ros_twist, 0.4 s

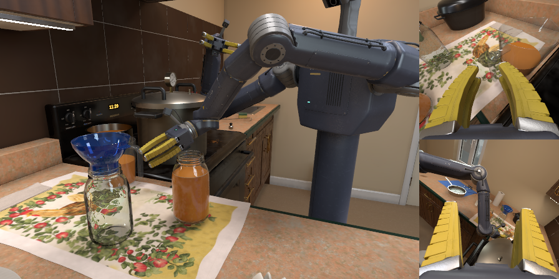R 355 -293 462, 42 90 -7, 88 -39 29, 110. L 711 -161 101, 91 -1 -42, -2 -100 0, 39. Camera 926 625 374, -48 -84 -26, -87 49 0

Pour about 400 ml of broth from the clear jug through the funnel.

right_twist: {linear: {x: 0.000, y: 0.000, z: 0.000}, angular: {x: 0.00, y: 0.00, z: 0.00}}
right_gripper: {position: 0.110}
left_twist: {linear: {x: 0.053, y: -0.003, z: -0.025}, angular: {x: 0.00, y: 0.00, z: -0.03}}
left_gripper: {position: 0.038}
